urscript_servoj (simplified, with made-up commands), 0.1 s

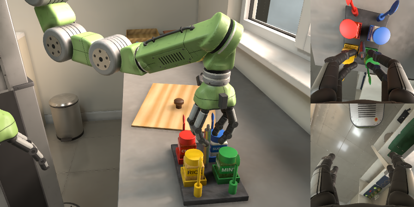R joints -23 -42 92 67 75 -165 8, 383 -68 137, 0 0 -100, 0 100 0, 126, tips 18 -74 147, 18 74 147, -18 74 147, -18 -74 147. L joints 19 16 57 39 59 -146 -77, 569 364 130, 0 0 -100, 45 89 0, 25, tips 18 20 147, 18 -21 147, -18 -20 146, -18 19 146. Torso joints 744. Base. Camera 900 -95 508, -68 57 -46, 65 76 -2
right: servoj([-0.4069, -0.7264, 1.6135, 1.1777, 1.3059, -2.8737, 0.1423])
right: rq_move(0)
right: set_thumb([0.018, -0.074, 0.147])
right: set_index([0.018, 0.074, 0.147])
right: set_middle([-0.018, 0.074, 0.147])
right: set_ring([-0.018, -0.074, 0.147])
left: servoj([0.3285, 0.2825, 0.9869, 0.6813, 1.0229, -2.5460, -1.3413])
left: rq_move(204)
left: set_thumb([0.018, 0.020, 0.147])
left: set_index([0.018, -0.021, 0.147])
left: set_middle([-0.018, -0.020, 0.146])
left: set_ring([-0.018, 0.019, 0.146])
set_torso([0.744])
set_base([0.000, 0.000, 0.0000])

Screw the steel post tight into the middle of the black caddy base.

left: servoj([0.3433, 0.2858, 1.0535, 0.5704, 0.9585, -2.4617, -0.9459])
left: rq_move(206)
left: set_thumb([0.018, 0.021, 0.146])
left: set_index([0.018, -0.021, 0.146])
left: set_middle([-0.018, -0.021, 0.146])
left: set_ring([-0.018, 0.020, 0.146])
set_base([0.000, 0.000, -0.0003])
